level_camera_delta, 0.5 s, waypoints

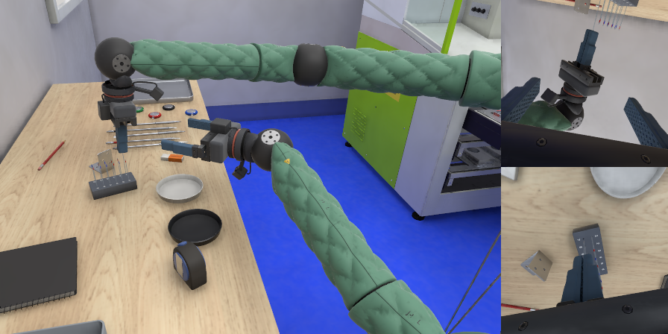R -296 434 825, -7 100 -4, 49 0 -87, 0. L -144 370 772, -95 0 33, -33 0 -95, 110. Camera 541, 1 51 86, 100 -2 0

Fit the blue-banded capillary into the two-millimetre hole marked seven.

R503505502500500500502 L500500500500500500501
